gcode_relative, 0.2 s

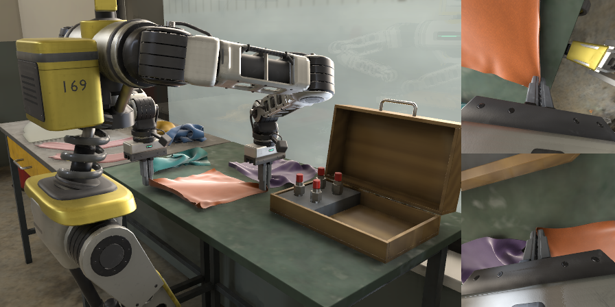R 434 -56 782, -1 1 -100, -100 0 1, 2. L 200 182 784, 0 0 -100, -100 0 0, 2. Base. Camera -343 -896 1207, 59 76 -28, 78 -62 -1

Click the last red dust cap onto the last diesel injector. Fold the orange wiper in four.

T1 G91 G1 X0.6 Y0.2 Z-0.6 A0.0 B0.0 C0.0 S0.0
T2 G91 G1 X0.0 Y0.0 Z0.0 A0.0 B0.0 C0.0 S0.0
